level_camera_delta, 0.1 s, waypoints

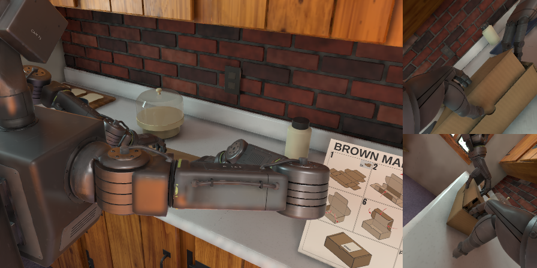R -4 613 870, -19 96 19, -72 -27 64, 80, tips 12 -7 104, 18 84 106, 3 86 105, -11 86 102, -23 85 87. L -145 583 962, 21 95 23, -63 32 -71, 56, tips 13 -4 104, 17 -72 105, 3 -72 104, -10 -66 102, -23 -69 91. Base. Camera 1589, 0 46 89, 100 0 0

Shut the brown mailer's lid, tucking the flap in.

R505500495497500498493t500500500i499497501m501489502r500500500l500500500 L496508496484500515502t500501500i500499500m500499500r500498500l500498500 B500500500
